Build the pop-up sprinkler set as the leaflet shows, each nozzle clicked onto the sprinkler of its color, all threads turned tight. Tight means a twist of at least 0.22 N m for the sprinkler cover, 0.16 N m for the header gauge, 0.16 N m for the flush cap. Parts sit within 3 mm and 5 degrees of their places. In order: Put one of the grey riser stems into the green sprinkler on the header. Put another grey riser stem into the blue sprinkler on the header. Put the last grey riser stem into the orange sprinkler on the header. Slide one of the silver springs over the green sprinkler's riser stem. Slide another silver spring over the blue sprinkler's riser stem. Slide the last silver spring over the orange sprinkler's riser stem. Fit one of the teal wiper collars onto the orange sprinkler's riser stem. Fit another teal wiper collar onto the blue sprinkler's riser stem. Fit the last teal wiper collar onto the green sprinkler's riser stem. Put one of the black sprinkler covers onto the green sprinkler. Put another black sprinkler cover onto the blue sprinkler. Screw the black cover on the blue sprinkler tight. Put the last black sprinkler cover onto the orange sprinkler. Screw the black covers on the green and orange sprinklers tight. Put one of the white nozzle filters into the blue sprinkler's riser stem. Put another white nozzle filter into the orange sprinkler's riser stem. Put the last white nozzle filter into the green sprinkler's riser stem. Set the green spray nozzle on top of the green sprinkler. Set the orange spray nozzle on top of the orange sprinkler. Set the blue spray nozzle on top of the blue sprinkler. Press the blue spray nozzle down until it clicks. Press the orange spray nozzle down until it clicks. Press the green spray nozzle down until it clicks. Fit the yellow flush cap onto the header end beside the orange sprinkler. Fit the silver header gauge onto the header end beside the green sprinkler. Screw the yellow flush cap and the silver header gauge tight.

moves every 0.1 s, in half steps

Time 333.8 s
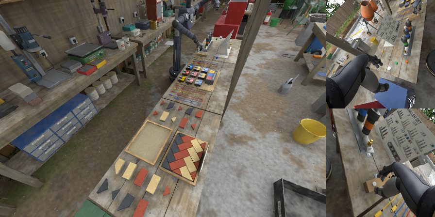C547 R621724754500600500596500529029t515525625i524568626m507569625r490540566l478539559e533633752 L711638953500600499467501594060t515490624i524416625m506416625r490460566l478461559e647632999

R502528501501500503500
R500532500
R500526500
R500518500t500506500i500495500m500496500
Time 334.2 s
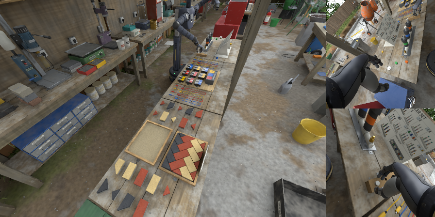C547 R622730755499600500596501529029t515525625i524568626m507569625r490540566l478539559e535638751 L712638953500600499467501594060t515490624i524416625m506416625r490460566l478461559e647632999

R500510500t500507500i500494500m500495500
R500506500t500507500i500494500m500495500
Rt500507499i500494500m500495500
Rt500508499i500494500m500495500
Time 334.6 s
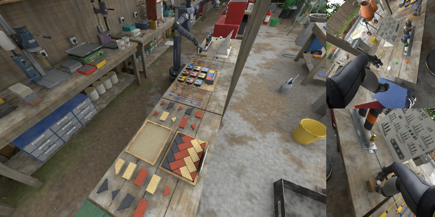C547 R621731754499600500596501529017t514530625i524561626m507563625r490540566l478539559e535638751 L711638953500600499467501594060t515490624i524416625m506416625r490460566l478461559e647632999

Ri500494500m500495500
Rt501506500i500493500m500495500
Rt501500500i500499500m500495500
Ri499500499m500495500
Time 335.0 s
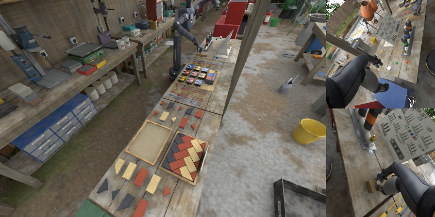C547 R622731754500600500596500529009t515533626i525557627m507557626r490540566l478539559e535638751 L711638953500600499467501594060t515490624i524416625m506416625r490460566l478461559e647632999

Rt500506498i499495498m500499499
Rt501511497i499492498m500498498r500500499
Rt501515496i499491498m499496498r500500497l501501497
Rt502516495i498491497m499495497
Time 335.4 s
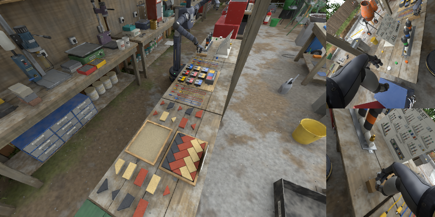C547 R622731754499600500596501529008t514533625i525556626m506556625r490540565l478539559e535638751 L711638953500600499467501594060t515490624i524416625m506416625r490460566l478461559e647632999

R499502502r500500497
R499486502m500496498r500500497l501501498
R500464500t503515496l501501498
R501440503i497491497r500500497l500500498
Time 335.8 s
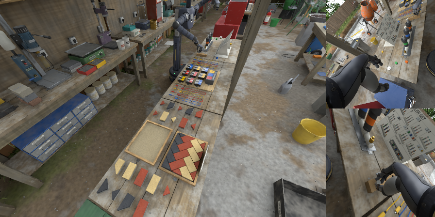C547 R622728754499600500596501529006t514534625i525556626m506556625r490540561l479540555e534636752 L712638953500600499467501594060t515490624i524416625m506416625r490460566l478461559e647632999

R506426511r500500497l500500498
R516418527
R527418543t503514496i498489496r500501497l500501498
R534426555
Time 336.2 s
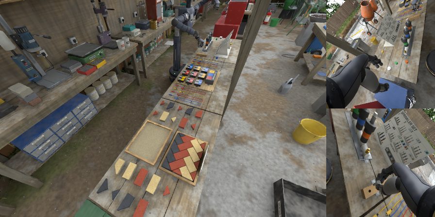C547 R625710760499600500596501529007t514535625i524557627m506556625r490540558l478541553e531629753 L711638953500600499467501594060t515490624i524416625m506416625r490460566l478461559e647632999

R537432563501498498500
R542438567r500501499l500501499
R543442570
R544444573
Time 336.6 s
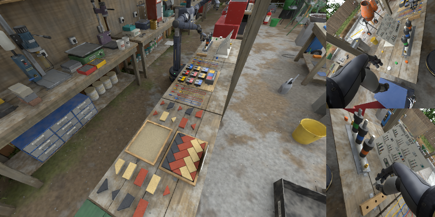C547 R634696775500600500595500530006t514535625i525556626m506556625r490542557l478542551e534634751 L711638953500600499467501594060t515490624i524416625m506416625r490460566l478461559e647632999

R546446573t504514496r500501499
R547452576e579568481
R546454578e597566484
R548456579
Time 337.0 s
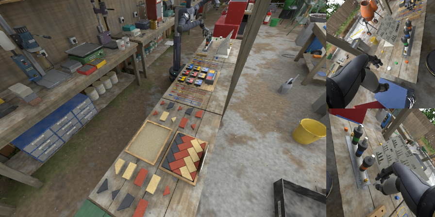C547 R644685792500600500595500530006t514535625i525556626m506556625r490542556l478542551e551649747 L711638953500600499467501594060t515490624i524416625m506416625r490460566l478461559e647632999

R548462579
R549466581
R550468584
R550474584
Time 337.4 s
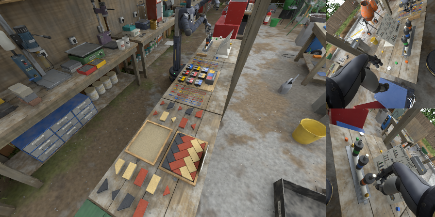C547 R655677810500600500595500530006t514535625i525556626m506556625r490542556l478542551e580660749 L711638953500600499467501594060t515490624i524416625m506416625r490460566l478461559e647632999

R551480587
R551484587
R551488587
R551492587
